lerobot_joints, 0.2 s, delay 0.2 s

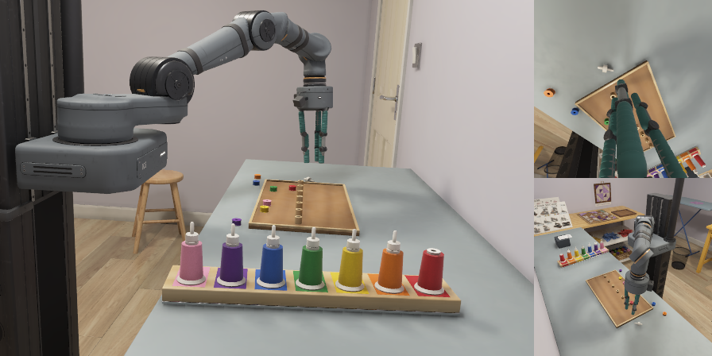R joints -54 5 57 49 -31 87 -78, 497 481 86, 7 -6 -100, 97 22 5, 33. Torso joints 710. Base. Camera 431 -924 335, -5 97 -22, 100 6 5
{"j1.pos": -53.7, "j2.pos": 4.6, "j3.pos": 57.2, "j4.pos": 49.4, "j5.pos": -31.2, "j6.pos": 87.4, "j7.pos": -77.5, "grip.pos": 26, "t1.pos": 709.6, "forward.pos": 0.0, "left.pos": 0.0, "turn_left.pos": 0.0}

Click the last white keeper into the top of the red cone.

{"j1.pos": -51.3, "j2.pos": 1.2, "j3.pos": 70.0, "j4.pos": 31.5, "j5.pos": -28.2, "j6.pos": 93.2, "j7.pos": -82.3, "grip.pos": 26, "t1.pos": 709.6, "forward.pos": 0.0, "left.pos": -0.1, "turn_left.pos": 0.0}
